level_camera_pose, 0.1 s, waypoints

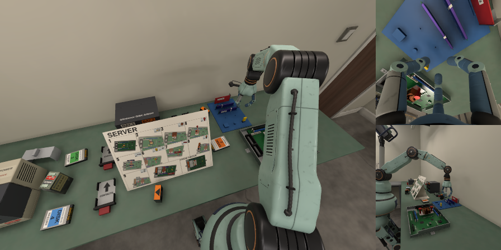R 322 584 615, 1 100 0, 78 -1 63, 40, tips 0 -28 146, 25 14 146, -24 14 146. Base. Camera 695, 0 79 61, 100 0 0
R580646404501600500578499563040t500500500i500500500m500500500 B500500500

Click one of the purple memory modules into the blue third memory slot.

R570647414501600500522500597041t500499500i501500500
